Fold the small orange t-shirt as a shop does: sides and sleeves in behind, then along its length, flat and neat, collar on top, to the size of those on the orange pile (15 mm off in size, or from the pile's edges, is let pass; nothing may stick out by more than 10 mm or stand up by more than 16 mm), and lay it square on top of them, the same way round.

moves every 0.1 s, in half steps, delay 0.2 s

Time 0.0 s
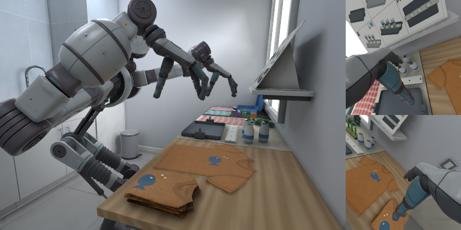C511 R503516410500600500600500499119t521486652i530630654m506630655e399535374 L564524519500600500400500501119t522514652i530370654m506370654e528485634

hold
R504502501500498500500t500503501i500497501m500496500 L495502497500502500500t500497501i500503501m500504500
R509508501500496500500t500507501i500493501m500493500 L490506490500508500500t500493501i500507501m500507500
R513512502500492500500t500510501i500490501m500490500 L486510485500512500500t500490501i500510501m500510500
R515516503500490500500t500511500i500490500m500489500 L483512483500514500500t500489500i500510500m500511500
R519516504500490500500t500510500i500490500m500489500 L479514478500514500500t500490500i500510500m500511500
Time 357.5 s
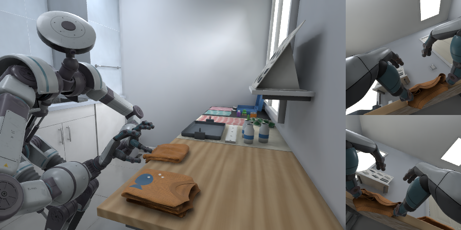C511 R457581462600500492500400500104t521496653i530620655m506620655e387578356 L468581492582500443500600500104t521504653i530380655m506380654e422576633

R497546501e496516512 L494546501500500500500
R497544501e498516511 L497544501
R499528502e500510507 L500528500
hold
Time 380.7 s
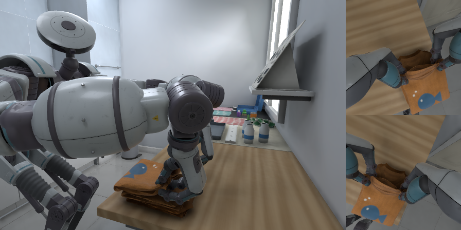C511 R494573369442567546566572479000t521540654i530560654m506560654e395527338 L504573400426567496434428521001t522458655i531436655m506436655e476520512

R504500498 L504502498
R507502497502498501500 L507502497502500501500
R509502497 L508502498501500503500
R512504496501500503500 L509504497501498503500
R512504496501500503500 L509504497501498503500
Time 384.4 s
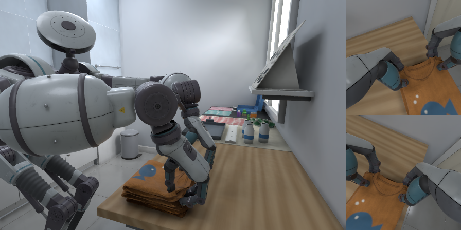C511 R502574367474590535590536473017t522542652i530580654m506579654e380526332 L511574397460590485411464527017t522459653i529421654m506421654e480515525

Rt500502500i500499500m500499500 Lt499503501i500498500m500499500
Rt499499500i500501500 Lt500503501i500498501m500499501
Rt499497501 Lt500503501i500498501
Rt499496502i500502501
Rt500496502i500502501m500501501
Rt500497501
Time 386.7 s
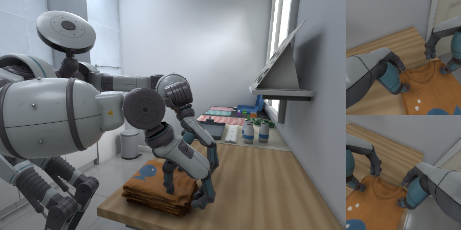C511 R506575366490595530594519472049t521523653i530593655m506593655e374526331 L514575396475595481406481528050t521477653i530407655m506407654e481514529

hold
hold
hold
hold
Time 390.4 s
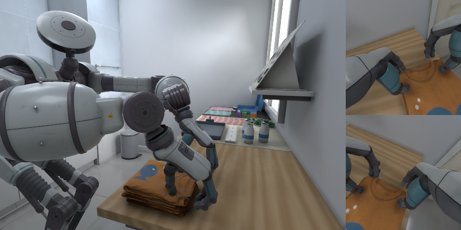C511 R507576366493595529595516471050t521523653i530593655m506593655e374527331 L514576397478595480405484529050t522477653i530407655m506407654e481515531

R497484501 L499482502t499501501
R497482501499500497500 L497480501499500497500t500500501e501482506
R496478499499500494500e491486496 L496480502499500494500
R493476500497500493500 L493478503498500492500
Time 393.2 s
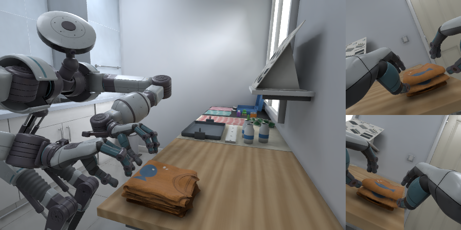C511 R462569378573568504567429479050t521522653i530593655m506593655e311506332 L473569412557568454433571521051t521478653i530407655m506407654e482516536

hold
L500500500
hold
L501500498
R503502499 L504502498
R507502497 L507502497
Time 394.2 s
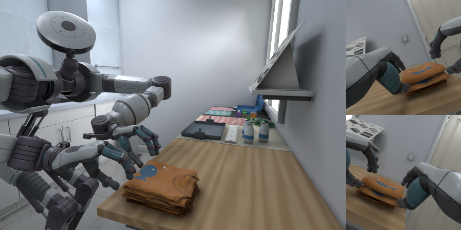C511 R463571378573568504568429479050t521522653i530593655m506593655e313507332 L475571412557568454432571521051t521478653i530407655m506407654e482517536

R511500498 L511500498
R511498498 L508500498
R509498497 L508498498
R508498496 L507498497
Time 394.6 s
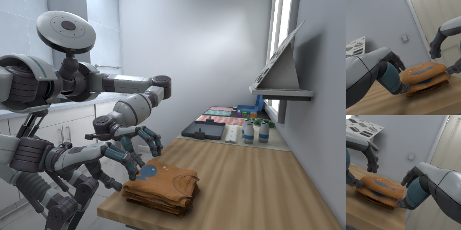C511 R465571377573568504568429479050t521522653i530593655m506593655e315507331 L477571411557568454433571521051t521478653i530407655m506407654e482517537

R508496496 L506498499
R508494498t500501500 L504498498
R506494499 L503496499
R504494498 L503496499
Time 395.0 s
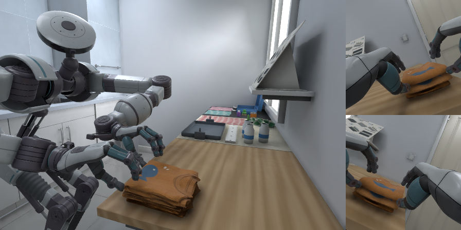C511 R467571377573568504568429479050t521522653i530593655m506593655e317508331 L478571411557568454432571521051t521478653i530407655m506407654e482517537

R504494498
hold
hold
hold
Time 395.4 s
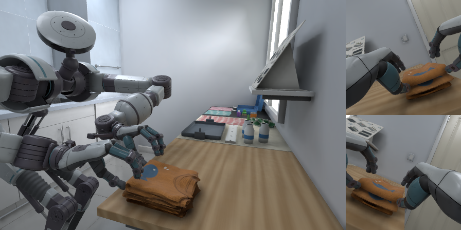C511 R468569376573569504568429479050t521523653i530593655m506593655e317508331 L479570411557568454432571521051t521478653i530407655m506407654e482517538

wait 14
R496496502501500506500t500502500i500497500m500497500 L494494501505500503500t500498500i500502500m500502500
R491492503500498510500t500505500i500494500m500495500 L492490502507500507500t500495500i500505500m500505500e502480501
R488490504501498513500t500505500i500494500m500495500 L489488502508502510500t500495500e501478503
R489490505501498513500t500505500i500494500m500495500 L490490500506502512500t500495500i500505500m500505500e501482506
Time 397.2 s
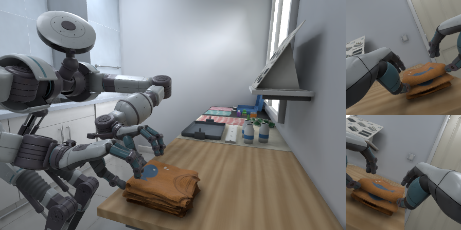C511 R468569376572569504569430479049t521523653i530592655m506593655e317507331 L478570411557569455432570522050t521477653i530407655m506407654e482516538

R494490505501498513500t500504500i500494500m500495500 L493490500508502513500t500496500i500505500m500505500
R495492504500498514500t500504500i500494500m500495500 L496492499509500511500t500496500i500505500m500505500
R498492503499498516500t500504500i500494500m500495500 L498490499509502511500t500496500i500505500m500505500
R501492503499498516500t500504500i500494500m500495500 L499490497511504512500t500495500i500505500m500505500
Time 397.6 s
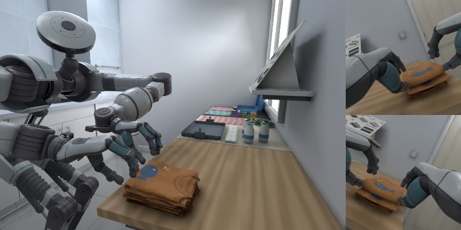C511 R466567377565576505575437480036t522529653i530584655m506586655e314505332 L476568411550576459427563527038t522472653i530413655m506413654e482512538

R505490503498496518500t500505500i500494500m500495500 L503490499511504515500t500495500i500505500m500505500
R505490503498494520500t500505500i500494500m500494500 L502492497513506516500t500495500i500505500m500505500e501472513
R505492503498494520500t500505500i500494500m500494500 L505492496513506516500t500495500i500505500m500505500e501468513
R506492502498494520500t499505500i500493500m500494500 L505490496515506517500t500495500i500505500m500505500
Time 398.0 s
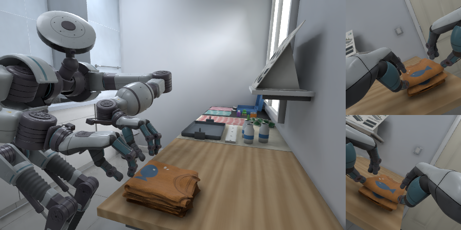C511 R465566378555583505583447482025t522534653i530577655m506580655e314502332 L476567411542583464422553533027t522466653i530420655m506420655e482509540

R506494502498494520500t499505500i500493500m500494500 L505492496515506517500t500495500i500505500m500505500
R506494502498496520500t500505500i500493500m500494500 L505492496513506516500t499495500i500505500m500505500
R506494502497496522500t500505500m500494500 L505494496513506516500t499495500i500505500m500505500
R508496503499494523500t500506500i500497499m500494500 L503492495513506516500t500495500i500505500m500505500
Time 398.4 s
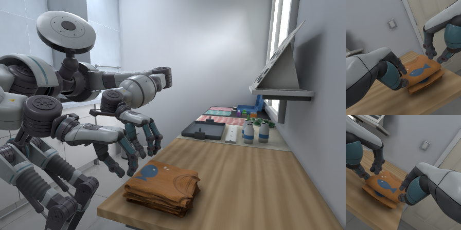C511 R466565379541591506591460487011t521540653i530569655m506573655e318499331 L476565410530591472418540541015t522461654i530426655m506426655e482503542

R508498503500494522500t500506500 L505496496513506516500t500494500i500506500m500505500e497476498
R508500498499494519500t500506500 L506498495513506516500t500494500i500506500m500505500
R508502498499494519500 L508502496511506515500t500494500
R510504500501494520500t501508497i500494498m500497498 L508504496511506515500t500496499i500504499m500502499
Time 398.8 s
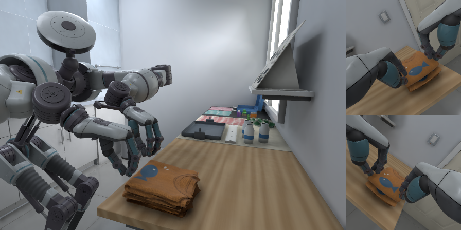C511 R467565379526596506596475490000t521546654i530564655m506566655e324501329 L476565410518596480416525548002t521455654i530432655m506432655e482499542

R511506502501494520500t502517494i499488496m500494497 L511508495510506517500t501488496i499508497m500505498
R510510500501494520500t502521491i499485494m501493496 L511508495510506517500t501488496m500504498
R508512498500494517500t502514495i499490496m501497499 L509510497509506516500t501490497i500506497
R507510500501494516500t501506498i500495498m500500501 L507510497508506513500t501498499i500502499m500499500e499496497
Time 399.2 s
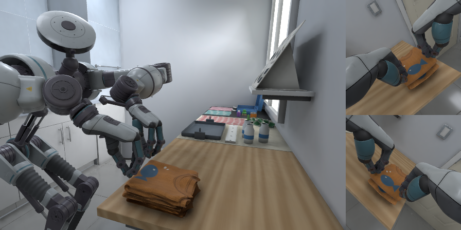C511 R468565379512599507599489495000t521551653i530564655m506562653e331507328 L478566409506599488416511553000t521450653i530436655m506436654e482497542

R504510501500496510500t501500499i501499499m500502501 L503512499504504508500
R500510500t500499499 L500510500
R498512499i501499499 L500512500i500503499
R500514500i500499500 L500514500500500500500
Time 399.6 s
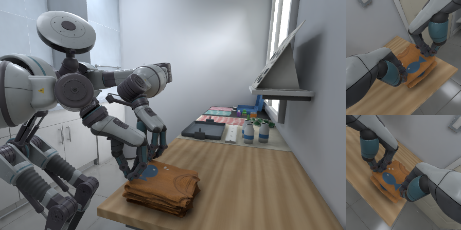C511 R469568379500600507600500499000t521551653i530564655m506562654e337512327 L479568409496600494418500557000t521449653i530435655m506437653e482497541

R500516500 L500516500t501492498i500508498m500503500
R500518500 L500516500t503479492i499516494m500506497
R500518500t502513496i499489496m500495498 L500518500t504468486i498523490m501510496
R500518500t503525490i498481492m500491496 L500518500t505468485i498523489m501509495
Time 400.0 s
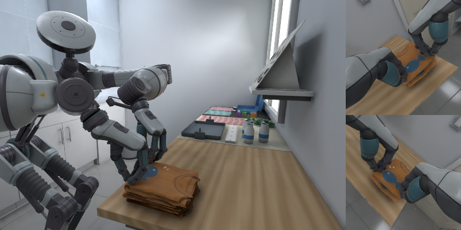C511 R469571379500600507600500499000t521549652i531565655m506563654e337512327 L479571409496600494418500557000t521449653i530435655m506437653e482499541

R500518500t504531486i498478490m501490495 L500520500
R500518500 L500518500
R500512500i501477490m501492496 L500512500
Rt506529487
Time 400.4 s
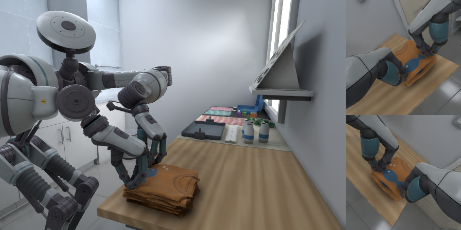C511 R469575379500600507600500499000t519552651i527563654m506560653e337513327 L479575409496600494418500557000t520446652i531437655m506440653e482502541

hold
hold
hold
hold
hold
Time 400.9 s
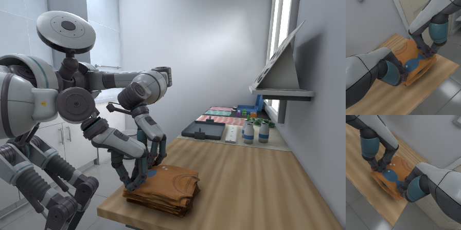C511 R469576379501600507600499499000t520552652i531561655m507560653e337513327 L479575409496600494418500557000t520446652i531437655m506440653e482503540

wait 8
R500498500 L502500501
R500490500 L502494501e498486499
R500482500 L500486500
R500476500 L500478500
R503474499 L503474499
R507474497 L507474497
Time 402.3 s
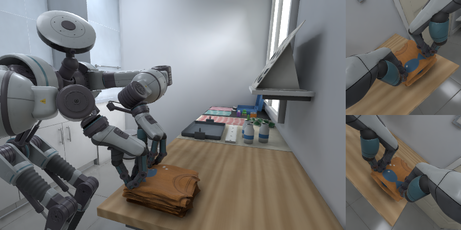C511 R469574379500600507600500499000t520552652i531562655m507560653e337512327 L479574409496600494418500557000t520446652i531437655m506440653e482501541

R515478496 L513478495
R522482493 L519482494
R527486489t504525489i498483491m500495496 L525484493
R528488490i498484491 L527486492t503482493i498513494m500503498
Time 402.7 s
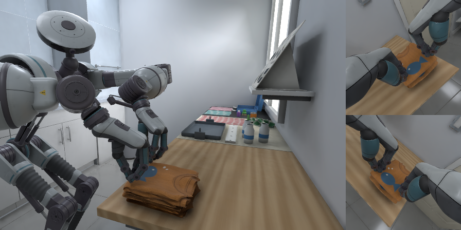C511 R470568378500600507600500499000t520552652i531562655m507560653e338513327 L480569408496600494418500557000t520446652i531437655m506440653e482498541

R526492491t505527488i498482490m500494496 L525490493e499494497
R519494494t505526488i499482491 L521496495t503484494i499512495m500502499e499494497
R511498495t504518492i500486494m499496498 L512498496t503486494i500510495m500502499
Rt503511495i502491496m499498499 Lt502492496i500507497m500501500
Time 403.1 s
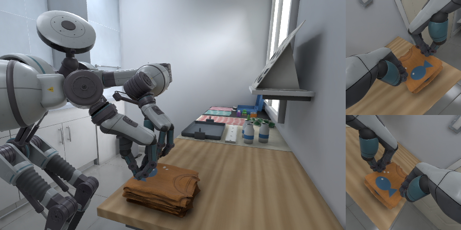C511 R476566376500600507600500499000t520553651i530563654m507561653e343516327 L485566407496600494418500557000t520447652i530436655m506439653e481497540

R500500500t503504498i505495498m499501500 Lt501497498i500503498m500499500
Rt501496500i501501500m500503501 Lt500502500i499500500m500497501
Li499500500
R508500498m500502501e506496499 L508502498i500501500
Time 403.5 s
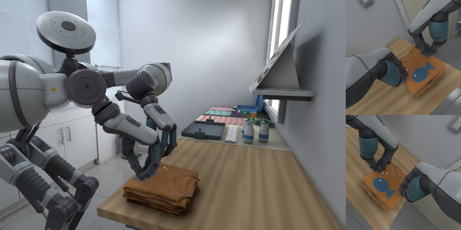C511 R477565376500600507600500499000t520553651i531564654m505562653e345518327 L487565406496600494418500557000t520447652i531436654m505439653e481497540

R516500494 L518500495
R526500491t502511496i499492497m500496498 L527500492
R530504489t503523491i499485493m501492496 L531502490m500501500
R532502488t504528487i498481491m501490495 L534500489t501499500
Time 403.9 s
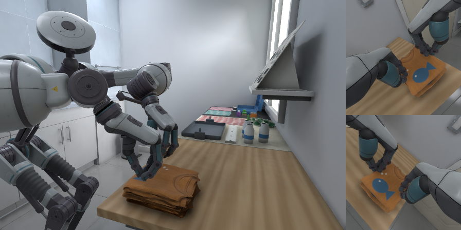C511 R479565375500600507600500499000t520550651i531565654m505564654e346517327 L489565406496600494418500557000t520449652i531435655m505436654e481497540

R533500487t503520491i499486494m501494497 L536498491
R535498488t502511495i499492497m501497499 L537498489e498496492
R535498488t502503498i501496499m501500500 L538500487t501498500
R533500487t500496501i498502501m500502501 L538500487
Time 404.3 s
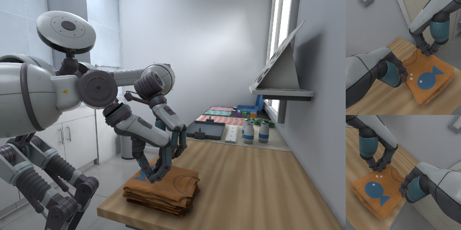C511 R485566373500600507600500499000t519555649i530563654m505561653e352521327 L496565404496600495418500557000t520449652i531435655m505437654e481499538

R533502487t500494501i499503501m500502501 L536502491i499502500
R533504487t500495501 L534502489i499502499
R531506487 L531506490
R525512488t501504500i499497499m500499500 L528512490t501498499
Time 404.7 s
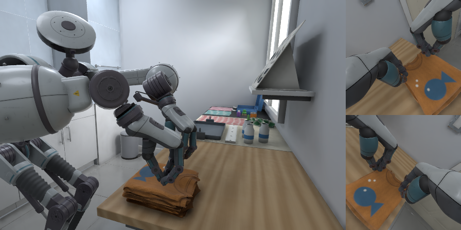C511 R493565370500600507600500499000t519552650i532564655m505563654e359525328 L503565401496600495418500557000t520449652i531435655m505437654e481499536

R522516489t503517494i499488495m500494497 L526516491
R515518493t501493502i499501500m500501500 L516518494e500508490
R507516497t500494502i499503501 L507516497e499502497
R500516500 L500514500
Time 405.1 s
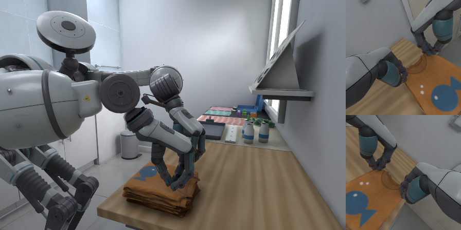C511 R499568367500600507600500499000t520552650i532564654m505563654e364528329 L510568399496600495418500557000t520449652i531435655m505437654e481502533

R500516500i500501501 L500514500
R500516500 L500516500
R501514498t501501501i500496500m500497501 L500516500
R500512500i499495499m500496500 L500514500
